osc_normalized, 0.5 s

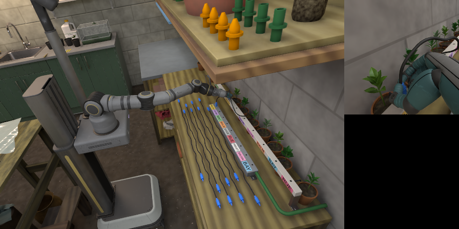R 802 30 122, 82 24 -53, 35 -93 11, 0, tips 16 30 89, 16 44 91, 6 36 57. Base. Camera 379 -966 814, 5 80 -60, 98 -16 -13

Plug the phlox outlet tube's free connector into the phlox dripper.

[-0.001, 0.005, -0.022, 0.000, 0.000, 0.000, 1.00, 0.000, 0.000, 0.000, 0.000, 0.000, 0.000, 0.001, 0.001, -0.019, 0.000, 0.000, 0.000]
